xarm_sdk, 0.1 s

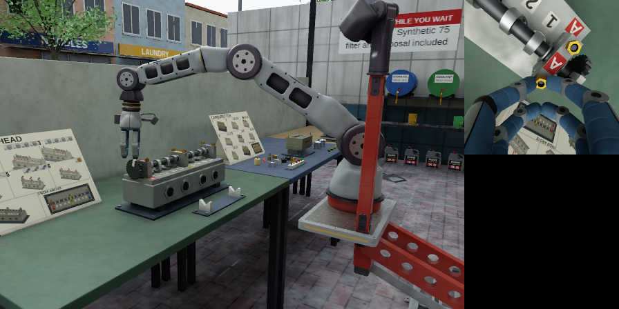R 969 303 199, 5 4 -100, -67 74 0, 9, tips 18 -13 146, 18 12 146, -18 6 144, -18 -7 144. Base. Camera 56 1088 441, 53 -83 -20, -84 -54 2
arm.set_servo_cartesian([968.7, 302.6, 198.8, 179.9, 3.7, -137.8])
arm.set_gripper_position(61)
arm.move_thumb(18.1, -12.6, 146.1)
arm.move_index(18.4, 12.5, 146.3)
arm.move_middle(-18.4, 6.1, 144.0)
arm.move_ring(-18.4, -7.5, 143.9)
base.move(0.0, 0.0, 0.0)

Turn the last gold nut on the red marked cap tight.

arm.set_servo_cartesian([970.2, 299.8, 198.8, 179.9, 3.7, -149.3])
arm.set_gripper_position(0)
arm.move_thumb(18.1, -4.8, 143.5)
arm.move_index(18.4, 1.7, 142.6)
arm.move_middle(-18.4, 2.8, 142.6)
arm.move_ring(-18.4, -3.5, 142.9)
